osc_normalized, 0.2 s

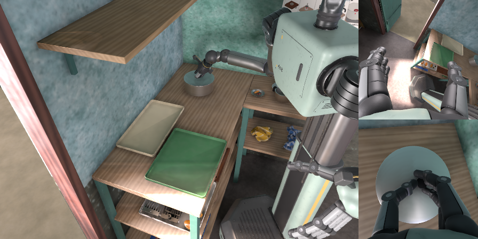R 272 -749 114, 20 -57 -80, -70 -65 29, 14, tips 0 -10 143, 23 0 143, 0 21 146, -23 14 147. L 329 452 524, 66 -40 -63, -30 -91 27, 126, tips 0 76 145, 23 -74 147, 0 -74 147, -23 -74 147. Base. Camera 609 730 1026, -10 -75 -65, -99 16 -4

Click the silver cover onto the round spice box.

[0.000, 0.000, 0.049, 0.000, 0.000, 0.000, 1.00, 0.000, 0.000, 0.000, 0.000, 0.000, 0.000, 0.000, 0.000, 0.000, 0.000, 0.000, 0.000, 0.005, -0.006, 0.001, 0.000, 0.000, 0.000, -1.00, 0.000, 0.000, 0.000, 0.000, 0.000, 0.000, 0.000, 0.000, 0.000, 0.000, 0.000, 0.000, 0.000, 0.000, 0.000]
